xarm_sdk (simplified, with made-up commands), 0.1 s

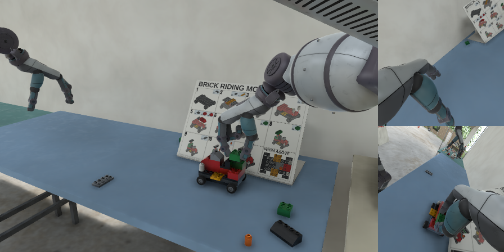R 567 -157 122, 0 1 -100, -2 100 1, 14, tips 21 33 153, 23 79 155, 9 56 79. L 449 524 202, -1 1 -100, -99 10 1, 119, tips 21 14 152, 30 -130 154, 6 -130 154. Base. Camera -119 -468 447, 79 53 -31, 56 -83 -1
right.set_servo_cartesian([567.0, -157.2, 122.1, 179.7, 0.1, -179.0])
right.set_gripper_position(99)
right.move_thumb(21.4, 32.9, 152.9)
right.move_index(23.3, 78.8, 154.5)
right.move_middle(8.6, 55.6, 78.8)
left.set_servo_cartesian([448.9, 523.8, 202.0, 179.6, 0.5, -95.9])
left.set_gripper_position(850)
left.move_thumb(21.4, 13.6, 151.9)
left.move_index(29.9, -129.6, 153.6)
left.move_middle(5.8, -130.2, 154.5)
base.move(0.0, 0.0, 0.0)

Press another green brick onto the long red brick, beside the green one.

right.set_servo_cartesian([566.9, -157.3, 121.8, 179.9, 0.0, -179.0])
right.set_gripper_position(0)
right.move_thumb(24.0, 52.7, 147.8)
right.move_index(26.2, 60.4, 148.8)
right.move_middle(8.6, 54.8, 79.4)
left.set_servo_cartesian([448.5, 523.6, 202.1, 179.6, 0.5, -95.9])
left.move_thumb(21.3, 13.5, 151.9)
left.move_index(30.0, -129.6, 153.6)
left.move_middle(5.8, -130.1, 154.5)
base.move(0.1, 0.0, 0.0)
